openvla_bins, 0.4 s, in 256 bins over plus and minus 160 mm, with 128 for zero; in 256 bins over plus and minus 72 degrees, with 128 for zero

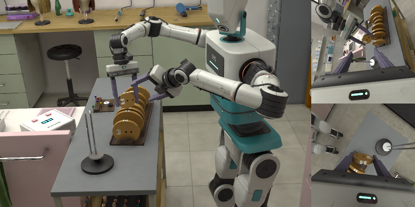R -121 -6 1751, 12 97 19, -93 18 -32, 75. L -48 -49 1580, -57 21 79, 72 60 36, 83. Base. Camera 994, -6 -89 -45

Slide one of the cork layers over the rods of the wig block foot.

134 125 99 111 106 120 126 126 125 118 111 140 148 166 128 128 128
